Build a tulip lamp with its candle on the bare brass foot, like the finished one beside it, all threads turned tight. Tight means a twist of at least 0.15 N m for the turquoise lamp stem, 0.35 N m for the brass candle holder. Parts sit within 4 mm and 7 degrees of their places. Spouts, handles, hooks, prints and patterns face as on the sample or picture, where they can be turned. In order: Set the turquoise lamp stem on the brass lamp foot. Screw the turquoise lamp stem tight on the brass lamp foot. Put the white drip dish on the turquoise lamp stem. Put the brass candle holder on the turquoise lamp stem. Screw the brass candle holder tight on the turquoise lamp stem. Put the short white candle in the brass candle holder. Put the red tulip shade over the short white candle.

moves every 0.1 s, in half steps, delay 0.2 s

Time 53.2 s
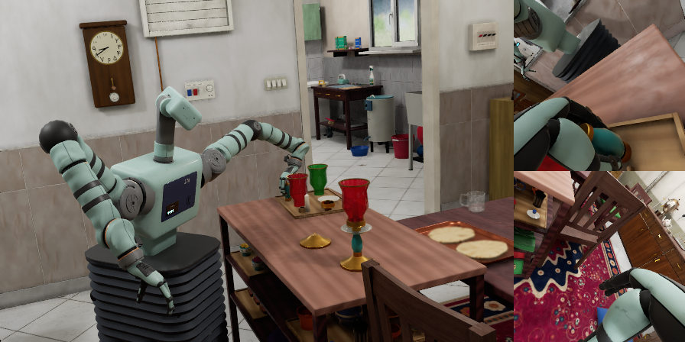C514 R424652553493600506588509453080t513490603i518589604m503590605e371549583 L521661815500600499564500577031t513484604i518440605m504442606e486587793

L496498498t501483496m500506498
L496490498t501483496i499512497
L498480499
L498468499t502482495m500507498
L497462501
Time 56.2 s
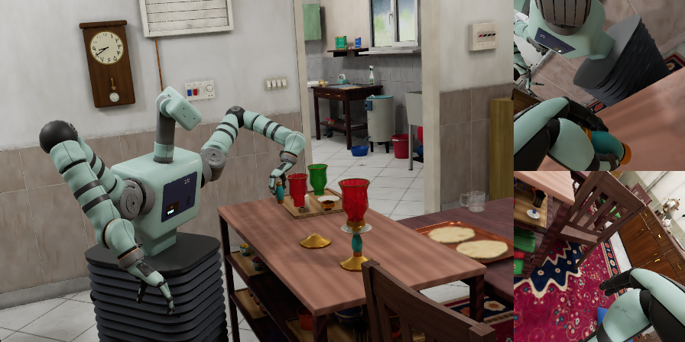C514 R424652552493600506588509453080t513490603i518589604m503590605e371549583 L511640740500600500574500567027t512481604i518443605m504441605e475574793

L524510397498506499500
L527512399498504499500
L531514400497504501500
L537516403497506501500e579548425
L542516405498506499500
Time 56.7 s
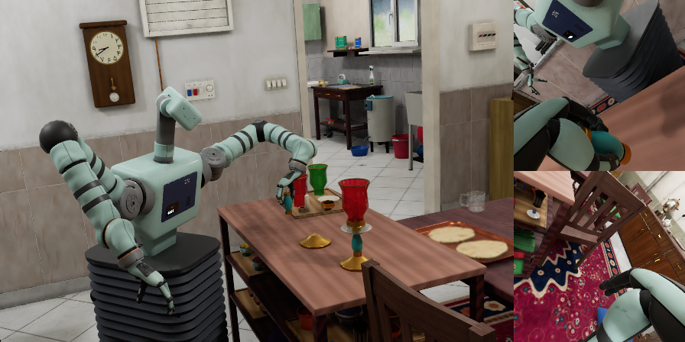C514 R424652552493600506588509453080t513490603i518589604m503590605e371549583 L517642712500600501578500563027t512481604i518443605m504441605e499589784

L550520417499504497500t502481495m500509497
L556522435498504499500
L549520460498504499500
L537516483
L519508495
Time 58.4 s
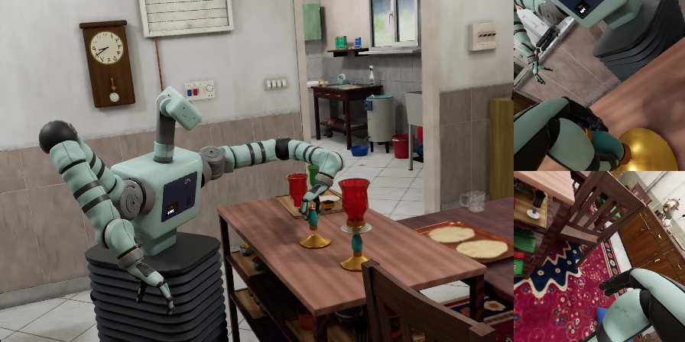C514 R424652552493600506588509453080t513490603i518589604m503590605e370549583 L536649686500600500581500558027t512481604i518443605m503441605e518603759

L501516507492500499500
L500516504494500500500
L499512502496500498500
L499510502
L497508501
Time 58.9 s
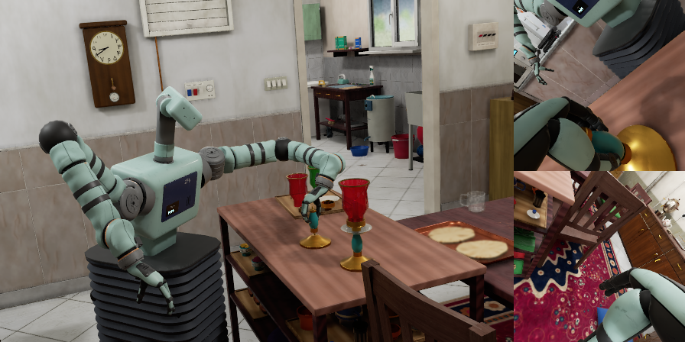C514 R424653552493600506588509453080t513490603i518589604m503590605e370549583 L536651687500600496581502558027t513481604i518443605m503441605e518604760

L497508501
L497508501
hold
hold
L499504502500532500500
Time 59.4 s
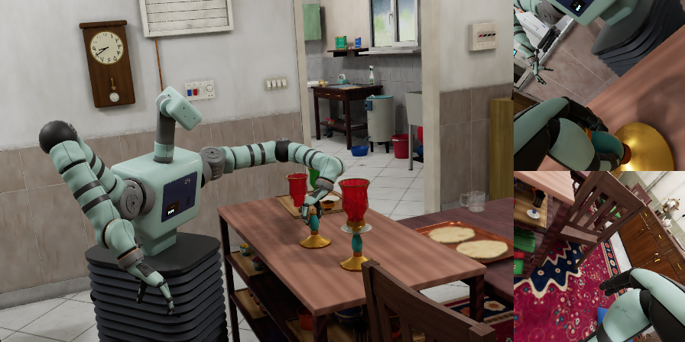C514 R424653552493600506588509453080t513490603i518589604m503590605e370549583 L536654687501600495581502558027t513481604i518443605m503441605e518605761

L501504503500566500500
L501504503500586500500
L502504501500596500500
L502502501502600501500
L502504501503602499500t500480494
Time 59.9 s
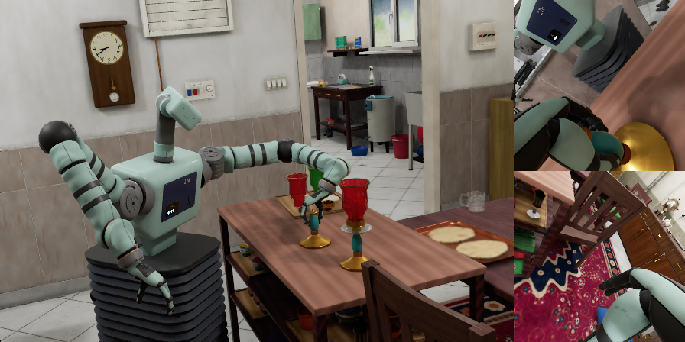C514 R424653552493600506588509453080t513490603i518589604m503590605e370549583 L537654687498600495598503520026t513481604i518444605m503441605e521603751

L503504499501602498500
L503502499500602500500
L501502498500602500500
L499504497501600498500
L499502497501602498500
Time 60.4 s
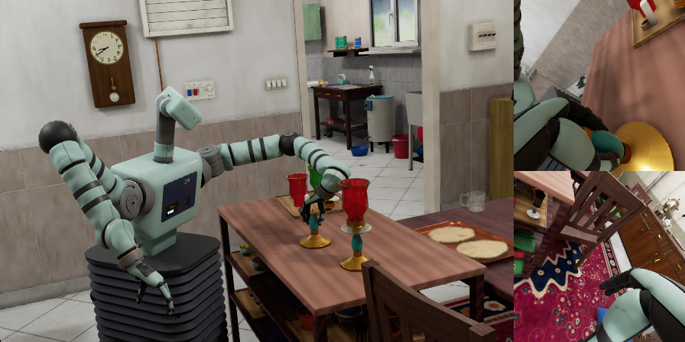C514 R424653552493600506588509453080t513490603i518589604m503590605e370549583 L538654687495600498573502432026t514481604i518443605m503441605e523592731

L499502497502602501500t499481495
L497502497502602501500
L497502497500602500500
L497502497498602499500
L494502498500600500500
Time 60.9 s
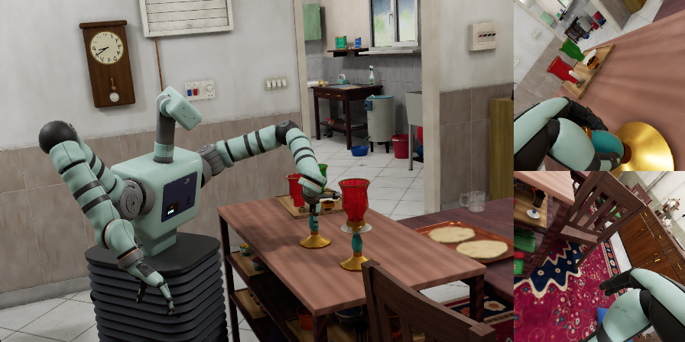C514 R424653552493600506588509453080t513490603i518589604m503590605e370549583 L538654686496600504486503401026t514481604i518443605m503441605e521581725

L494502498500600500500
L494504500500602500500
L494504500500602500500
L493502501500600500500
L493502501498600499500
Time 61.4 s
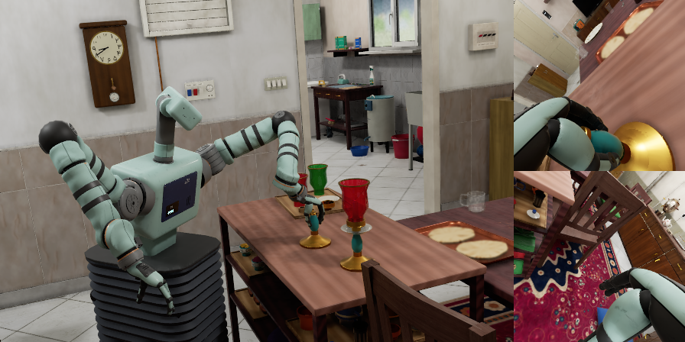C514 R424653552493600506588509453080t513490603i518589604m503590605e370549583 L538654685500600505416503446026t513480604i518443605m503440605e518574736

L494504504499600502500
L494504504499600502500
L494502504498594499500
L496502505498558499500
L497502501498520499500
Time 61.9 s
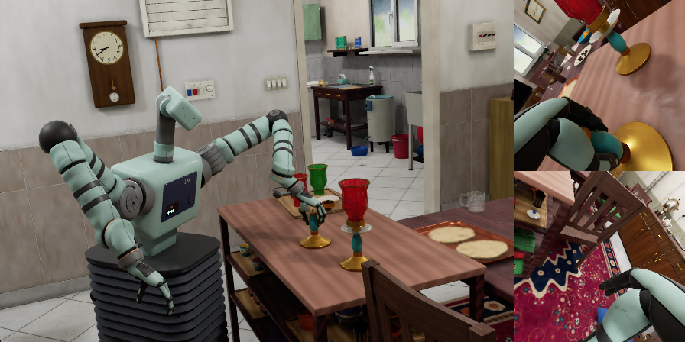C514 R424652552493600506588509453080t513490603i518589604m503590605e370549583 L536654685504600504407502538026t512480604i518443605m503440605e512576760

hold
hold
L500506504499496502500t500486497i499508498m501508498
L501508507501492503500t500495499i500503499m500503499
L502508510502484501500t500501500i500499500m500499500
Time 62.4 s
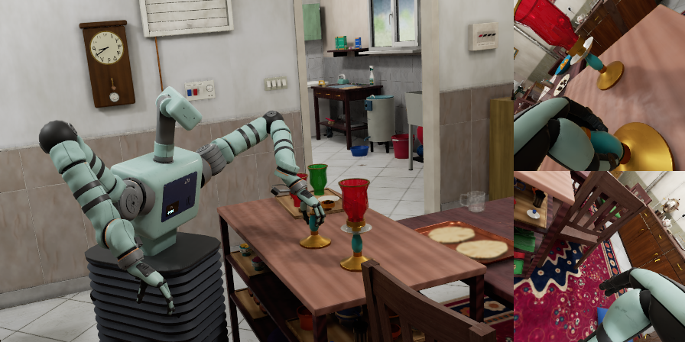C514 R424652552493600506588509453080t513490603i518589604m503590605e370549583 L536654685506600501427503568026t512480604i518443605m503440605e509578766

L502510510500472500500t500501500i500499500m500499500
L501510507500452500500t499502500i499499500m500498500
L501508507499432502500t499503500i499499500m500498500
L500506504499416502500t499505500i499497500m500496500e526482428
L499504502500406500500
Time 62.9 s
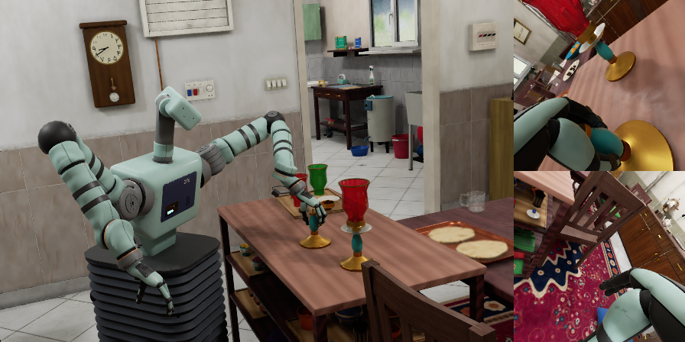C514 R424653552493600506588509453080t513490603i518589604m503590605e370549583 L536654686504600502413503549031t513482604i518439605m503438605e511578763

L497502501500400500500
L497500501500400500500t500501500
L498500499501400498500t501500500i500499500
L499502502500400500500
L499502502500400500500m500501500
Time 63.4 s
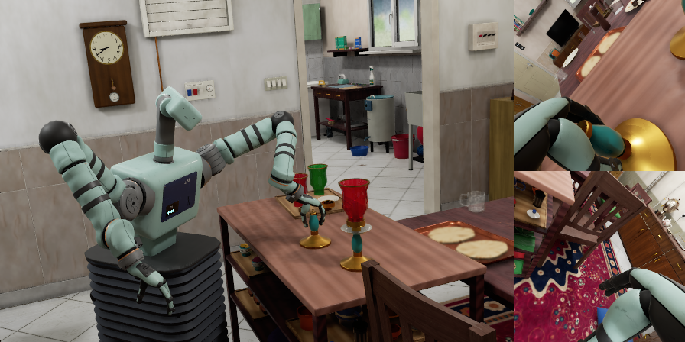C514 R424653552493600506588509453080t513490603i518589604m503590605e370549583 L537655686501600503403501474039t512487604i517436605m503434606e518576742

L499502502500400500500
L497502501500402500500
L497502501501404498500
L499502502501404498500
L500502504498402499500
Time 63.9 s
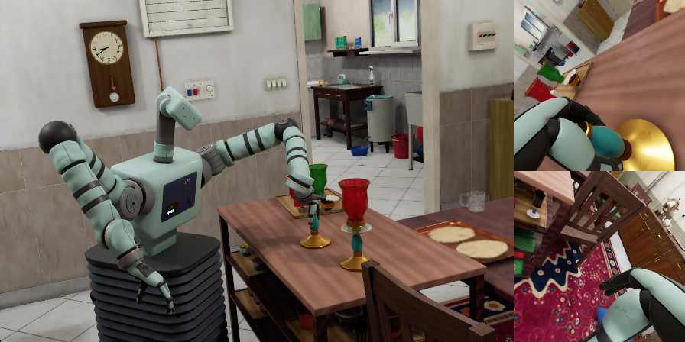C514 R424653552493600506588509453080t513490603i518589604m503590605e370549583 L537655686498600502475501403039t512487604i517436605m503435606e521581727

L498502504498402499500
L498502504501404498500
L499502502501404498500
L499504502499402497500
L498504504501402498500
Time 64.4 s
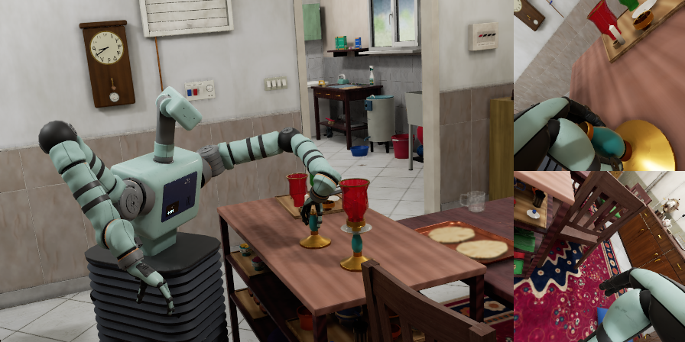C514 R424653552493600506588509453080t513490603i518589604m503590605e370549583 L537655686498600500563501422039t512486604i517436605m503435606e523590729

L498502504500402500500
L498502504500402500500
L498502504500408500500e486538570
L497502501500444500500
L497502501500480500500
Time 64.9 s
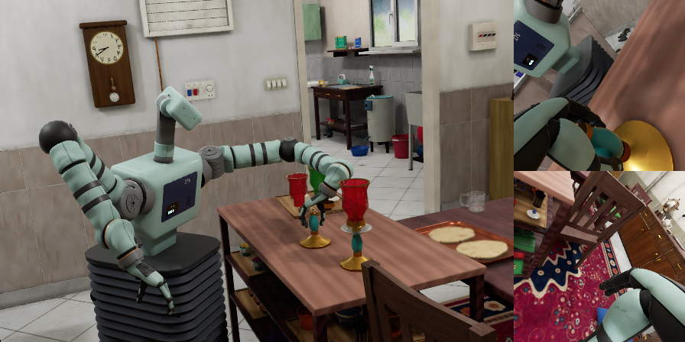C514 R424653552493600506588509453080t513490603i518589604m503590605e370549583 L537655686499600500600501496039t512486604i517436605m503435606e523602745

hold
hold
L497502501498504499500t500497500i500502500m500503499
L499502502498512499500t500495500i500504500m500505499
L499502502501538498500i500504500m500505500
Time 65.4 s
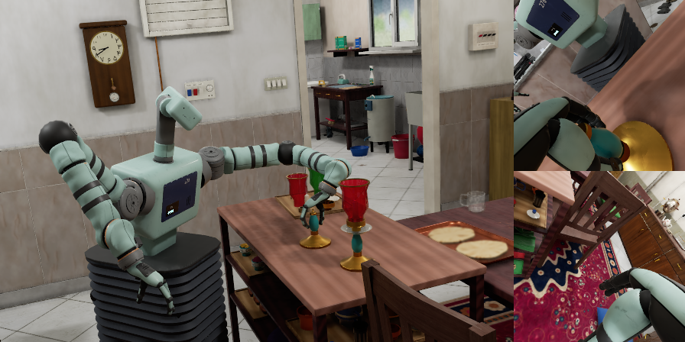C514 R424653552493600506588509453080t513490603i518589604m503590605e370549583 L537655686499600500595501531039t512486604i517436605m503435606e521606751

L497502501501564498500t500499500i501500500m500500501
L496502498500582500500t501488498i500507499m500503499
L496502498500594500500t502472491i500517495m500508497
L498500499500600500500t504460482i499525491m501513495
L496500500501600498500t503464484i499522492m501510496
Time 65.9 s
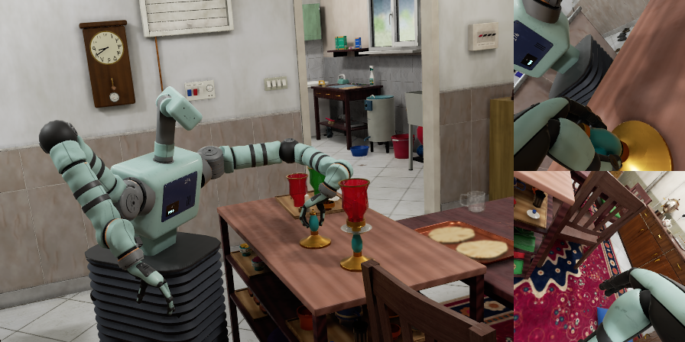C514 R424652552493600506588509453080t513490603i518589604m503590605e370549583 L537655686500600499599500487031t514483604i518439605m503439605e523602742

L494500500501600498500t502468487i498521493m501511497
L493500501500600500500t501474491i499517495m500509498
L495500502500602500500t499480494i499512497m500506499
L497500503501600498500t498486496i500509498m500504499
L497500503501600498500t498490498i499506499m500503499
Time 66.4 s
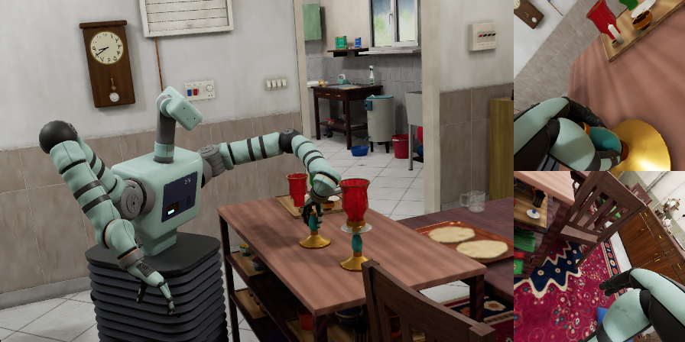C514 R424653552493600506588509453080t513490603i518589604m503590605e370549583 L537655686500600499556500417026t515480604i518441605m504441605e523589729

L497500503502602501500t498492498i499504499m500501499
L497500503502600501500t498494499i499503500m501501500
L497500503500600500500t497495499i500502500m501500500
L497502503498600499500t497496499
L498502506500600500500
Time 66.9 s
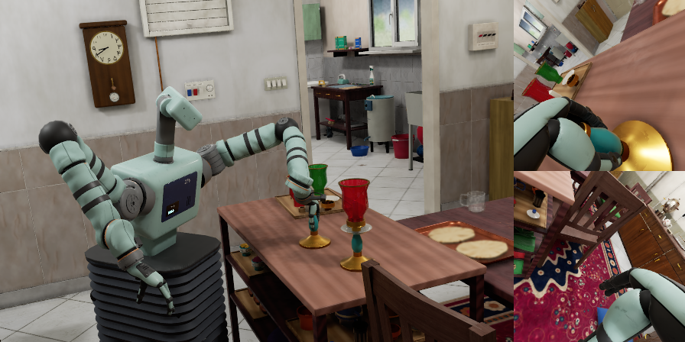C514 R424653552493600506588509453080t513490603i518589604m503590605e370549583 L537655686500600501457501410028t514482604i518441605m503441605e520579729

L498502506500600500500i500502499e486490581
L498502504499600502500t498492499i499503499m500502500
L498502504499600502500t499489498i499505499m500503499
L498502506497600501500t499485497i499507499m500504499
L498502506497600501500
